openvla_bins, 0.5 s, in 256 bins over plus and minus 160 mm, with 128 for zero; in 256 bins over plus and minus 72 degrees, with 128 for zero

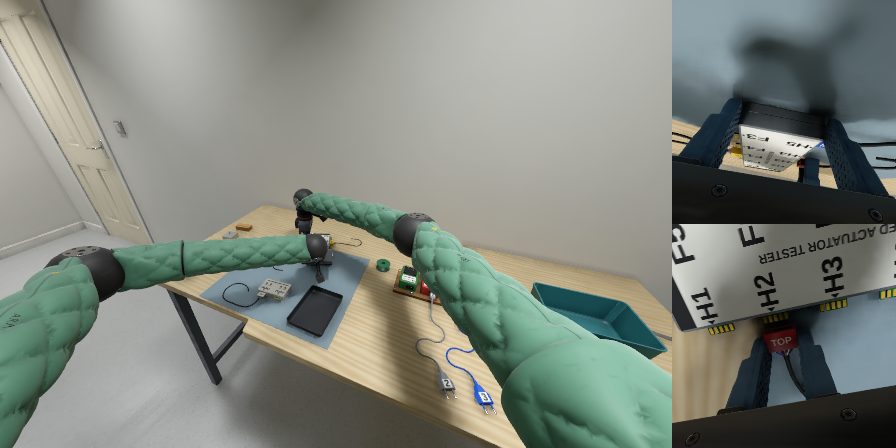R -131 80 1046, 0 87 49, -2 49 -87, 23. L -68 155 910, 1 39 92, -100 -2 2, 69. Camera 600, 0 -87 -49

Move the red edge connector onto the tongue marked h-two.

130 128 128 127 128 129 1 128 128 128 128 128 128 138
